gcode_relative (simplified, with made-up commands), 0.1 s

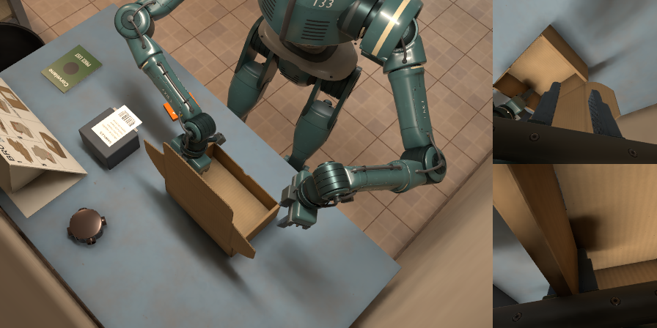R 479 -68 22, 29 -7 -95, 21 98 -1, 9. L 497 235 240, 13 -26 -96, 91 42 1, 40. Base. Camera 965 318 1359, -42 -18 -89, -55 83 9

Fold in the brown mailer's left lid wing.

T1 G91 G1 X0.0 Y0.0 Z0.0 A0.0 B0.0 C0.0 S7.4
T2 G91 G1 X17.2 Y7.5 Z-17.7 A0.0 B0.1 C-8.7 S39.5
